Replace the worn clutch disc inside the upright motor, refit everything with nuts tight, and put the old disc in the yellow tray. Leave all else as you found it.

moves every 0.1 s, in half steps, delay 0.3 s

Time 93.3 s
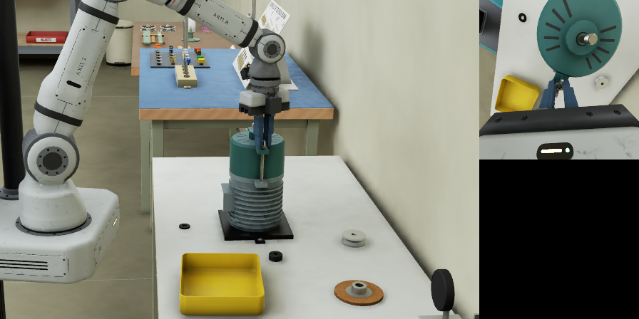C518 R518641695500600500577500564014e437543670

R500500500500430500500
R498500499500472500500
R500500500
hold
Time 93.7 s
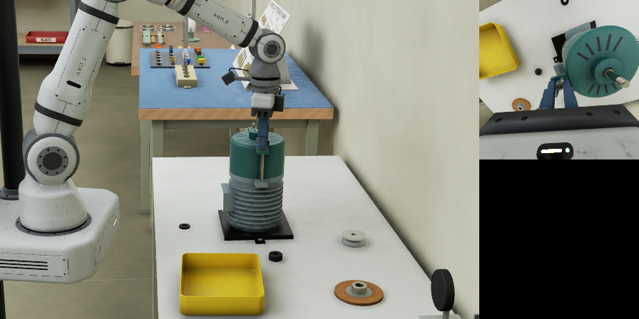C518 R518640695500600500498500600020e437543670

hold
R500500500500508500500
R500500500500544500500
R498500499500584500500
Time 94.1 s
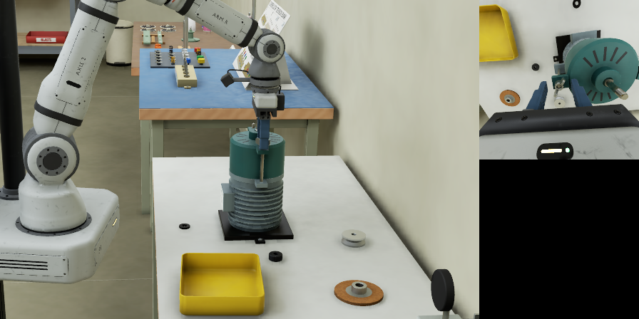C518 R518640695500600500493500600043e437543670

R500500500500606500500
R500500500500612500500
R500500500500612500500
R500500500500612500500
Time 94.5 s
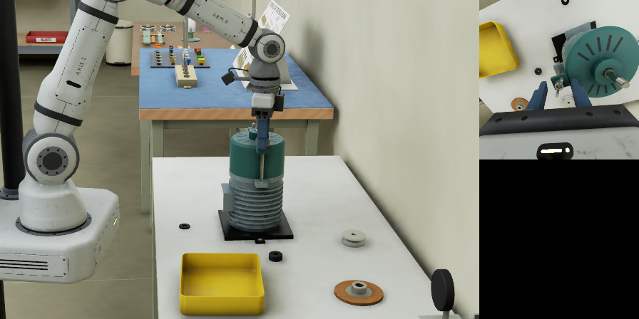C518 R518640695500600500523500597043e437543670

R500498500500610500500
R500498500502610501500
R500500500502612501500
R498500499500612500500
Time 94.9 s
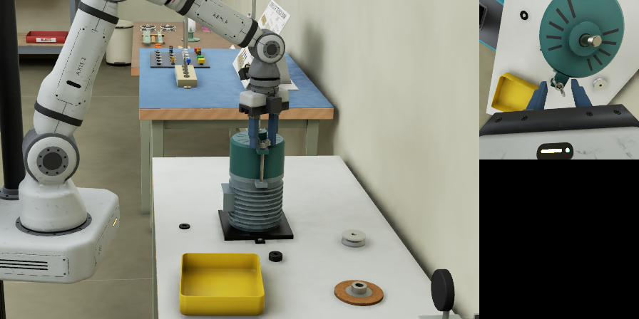C518 R518641695500600500586500552043e437543670

R500500500500612500500
R500500500500610500500
R500500500500610500500
R500500500499612502500
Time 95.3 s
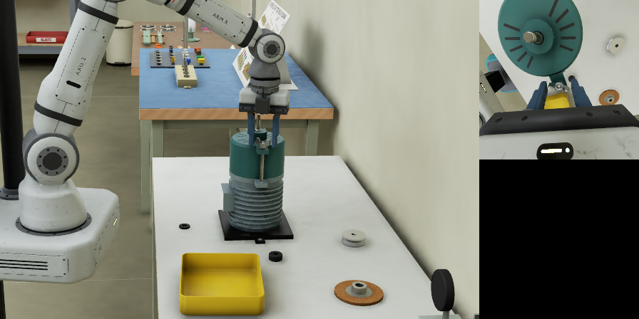C518 R518640695500600500597500475043e437543670

R500498500502612501500
R500500500502610501500
R498500499500608500500
R500500500500600500464
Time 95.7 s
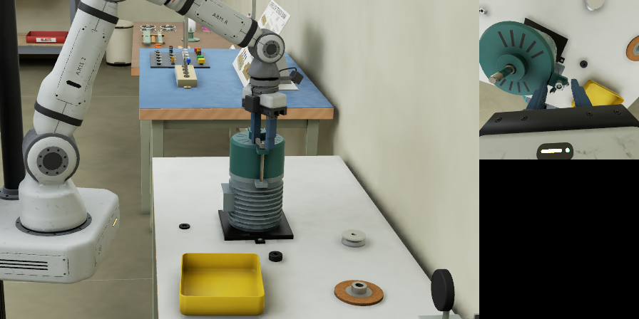C518 R518640695500600500550500414043e437543670

R500500500500566500500
R500498500500530500500
hold
R500500500
